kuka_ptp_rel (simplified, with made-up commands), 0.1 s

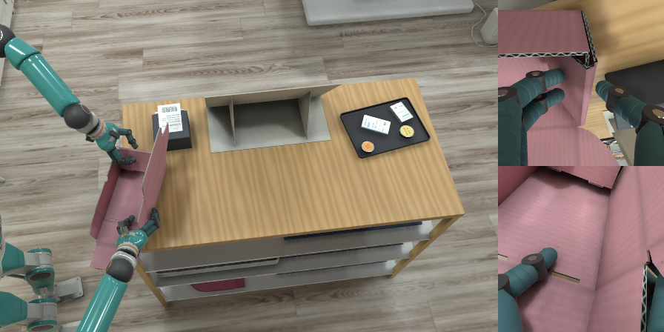R joints 69 54 -66 99 95 -21 41, 533 1 844, 29 82 -49, 95 -17 27, 58, tips 0 -33 144, 12 47 146, -12 38 147. L joints 109 75 -102 116 67 -48 -41, 547 212 891, 46 -12 -88, 44 89 10, 32, tips 0 24 145, 12 -24 147, -12 -25 147. Torso joints 439. Base. Camera 697 -610 2203, 14 45 -88, 96 -27 1

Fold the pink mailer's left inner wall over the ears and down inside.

R: GRIP(59.6)
L: PTP_REL {A1 -0.12, A2 0.03, A3 -0.04, A4 -0.14, A5 -0.03, A6 0.16, A7 -0.14}
L: GRIP(29.2)
